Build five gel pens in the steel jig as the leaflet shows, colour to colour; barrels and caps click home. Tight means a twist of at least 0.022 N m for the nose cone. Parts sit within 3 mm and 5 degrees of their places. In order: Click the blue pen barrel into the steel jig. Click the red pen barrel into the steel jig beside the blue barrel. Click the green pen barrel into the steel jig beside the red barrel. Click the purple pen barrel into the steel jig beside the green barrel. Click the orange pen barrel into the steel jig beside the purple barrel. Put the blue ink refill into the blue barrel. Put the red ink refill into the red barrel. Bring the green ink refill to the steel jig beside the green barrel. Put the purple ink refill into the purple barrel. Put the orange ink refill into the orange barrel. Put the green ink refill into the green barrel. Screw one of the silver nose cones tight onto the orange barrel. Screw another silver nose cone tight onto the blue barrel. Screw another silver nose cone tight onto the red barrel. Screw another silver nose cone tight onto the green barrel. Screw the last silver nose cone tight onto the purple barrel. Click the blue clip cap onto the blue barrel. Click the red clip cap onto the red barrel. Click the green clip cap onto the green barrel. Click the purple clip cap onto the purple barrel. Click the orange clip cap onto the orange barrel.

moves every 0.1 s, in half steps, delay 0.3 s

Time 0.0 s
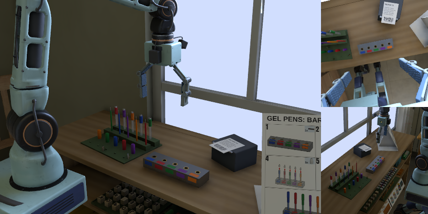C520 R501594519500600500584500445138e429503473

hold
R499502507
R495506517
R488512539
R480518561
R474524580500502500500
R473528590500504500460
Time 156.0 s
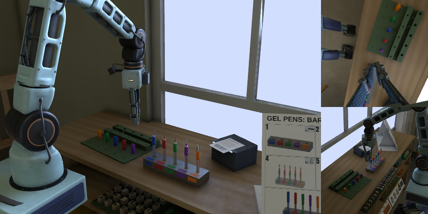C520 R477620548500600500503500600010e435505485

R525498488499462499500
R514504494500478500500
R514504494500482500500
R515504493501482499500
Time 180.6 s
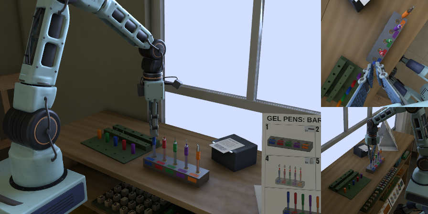C520 R492627539500600500504500400009e437508492

R500500500500540500500
R500500500500538500500
R500500500500538500500
R500500500501550499500
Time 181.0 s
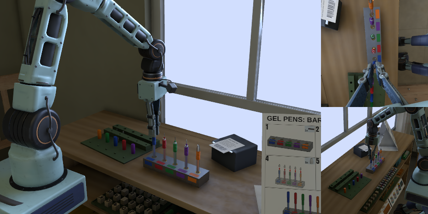C520 R492627539500600500454500411009e435508493

R501500501500580500500
R501500501501600501500
R501500501500596500500
R500500500501580499500
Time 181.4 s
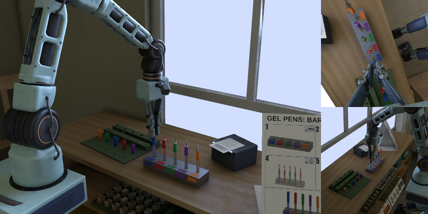C520 R492627539500600500425500434009e435508494

R500500500501564499500
R500500500500548500500
R500500500500538500500
R500500500500532500500
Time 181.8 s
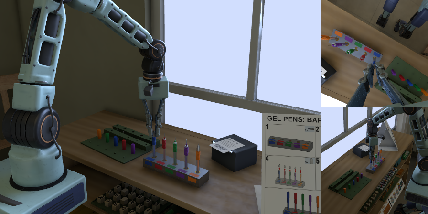C520 R492627539500600500400500494009e433508497

R500500500500530500500
R500500500500526500500
R500500500501518499500
R500500500500512500500
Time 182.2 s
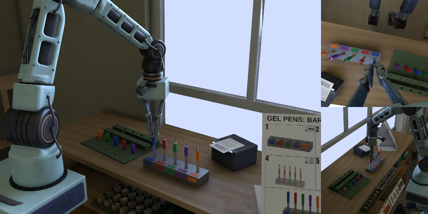C520 R492627539499600500402499522009e432509498

R500500500500500500500
R500500500500494500500
hold
hold
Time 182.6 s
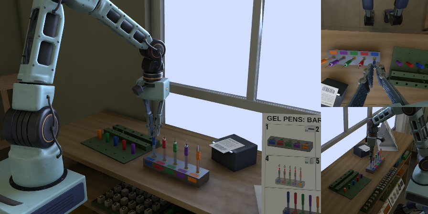C520 R492627539499600500406499534009e432509498

hold
R500500500500508500500
R500502500500516500500
R500502500500518500500
R500502500500518500500
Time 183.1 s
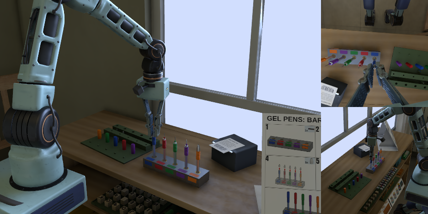C520 R492627539500600500405500531009e432509498

hold
R500502500500504500500
hold
hold
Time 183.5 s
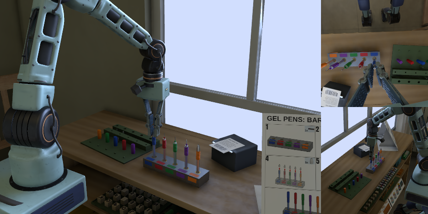C520 R492627539500600500410500543009e431509499

R500502500500500500510
hold
hold
hold
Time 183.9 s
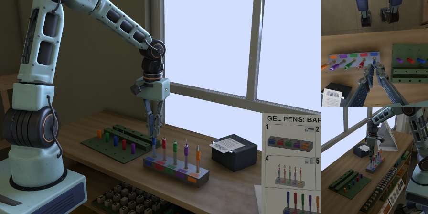C520 R492627539500600500410500544009e431509499

R500494500
R500482500
R499464501500498500500
R496444504500494500500
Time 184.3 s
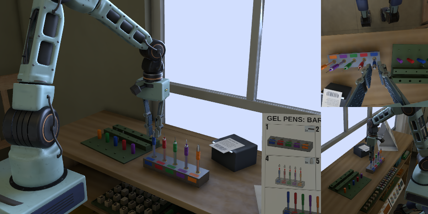C520 R492628539500600500410500544020e431509499

R489444514500480500500
R477460530500460500500
R464484546500436500500
R455506556500416500500
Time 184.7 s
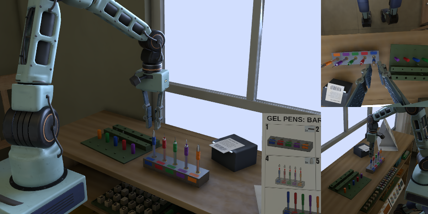C520 R492618539500600501409500541020e429507495

R453522558500402500500
R456528555500396500500
R460530551500396500500
R462530549500394500500
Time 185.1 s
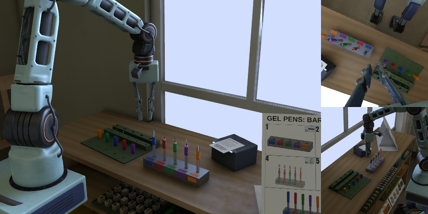C520 R484616550500600500401500489020e428507494

R463530548500394500500
R463530545500394500500
R462530546501396501500
R462532549501396501500
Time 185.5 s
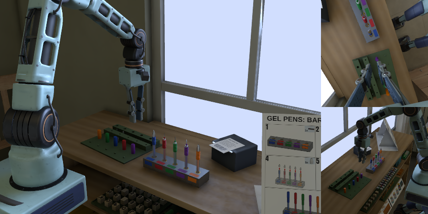C520 R475623561500600499438499422020e429509499

R460534551500396500500
R456536555500396500500
R455540556500404500500
R456546555501420501500
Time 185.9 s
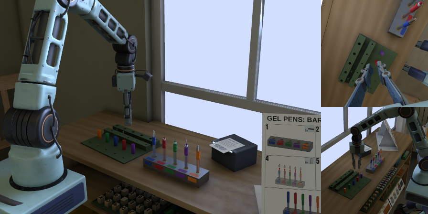C520 R466630571500600499512499401020e431512505

R464544543501446501500
R479534525503476500500
R490520510503494500500
hold
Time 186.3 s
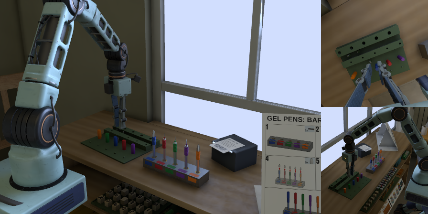C520 R457639583500600499570499429020e433517514

hold
R500500500
hold
R501506499
R500516497
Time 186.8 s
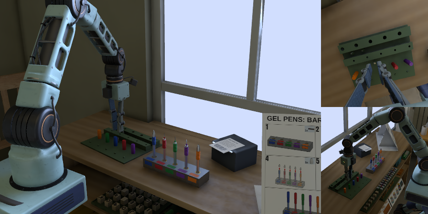C520 R455643585500600500574500433020e434520518

R500534497
R499550499
R500550500
R500536500
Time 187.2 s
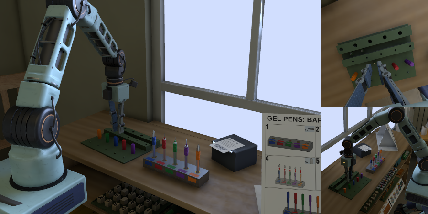C520 R455645585500600500574500433020e434520518

R501520499
hold
R500500500
R500498500500500500480
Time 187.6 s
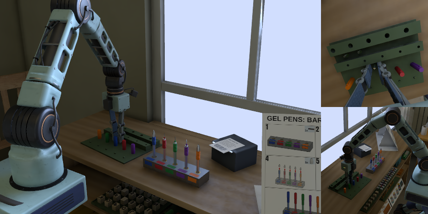C520 R455654584500600500574500433020e436524523

R500500500
hold
hold
hold
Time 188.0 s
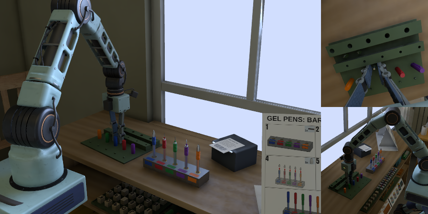C520 R455655584500600500574500433017e436524523

hold
hold
hold
R500490500
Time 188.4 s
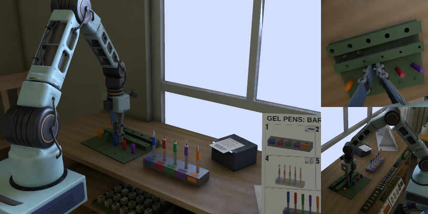C520 R455655584500600500574500433010e436525523

R500478500
R500456500
R501442499500496500500
R512434484500476500500
R529434467499452499500
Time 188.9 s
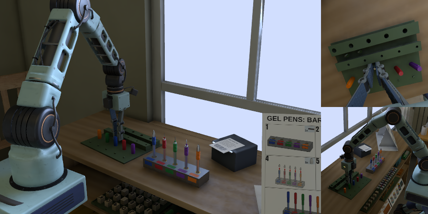C520 R455651584500600500574500433010e435523522

R545440449497424500500
R555448439497400500500
R556454438499390501500
R552458439499388501500
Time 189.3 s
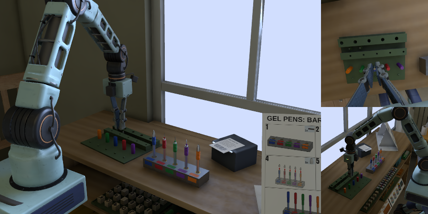C520 R459637580501600501589500454010e435517513

R548462444499388499500
R547464445499386499500
R547466448497386500500
R548466446497388500500
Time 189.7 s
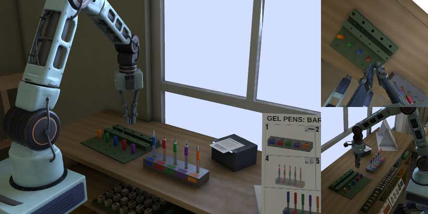C520 R471627567500600501595500533010e440511500

R549468445500388500500
R552472439500386500500
R556480435499388499500
R558486433499394499500
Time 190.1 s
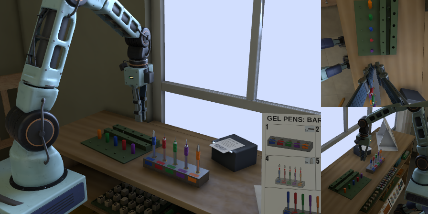C520 R481620555500600500538500592010e442508489

R544494448500424500500
R530502465500454500500
R522506477499470499500
R522506477499474499500
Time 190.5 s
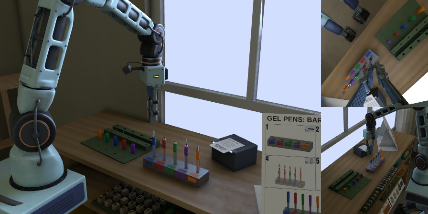C520 R493616541500600501462500592010e442506481

R521506475497474500500e515502487
R519508477499476499500e525506477
R517514483500486500500e528506477
R511518488e522506485
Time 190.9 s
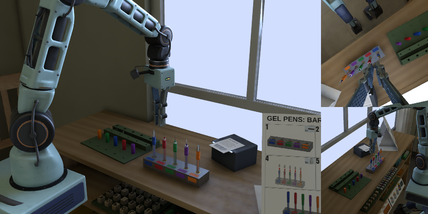C520 R498617535500600500441500581010e444506479

R504512496500498500500
hold
hold
hold
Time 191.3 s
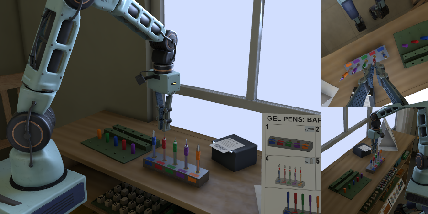C520 R501620532500600500434500575010e449508475

R500504500
R500510500
R500518500
R500522500
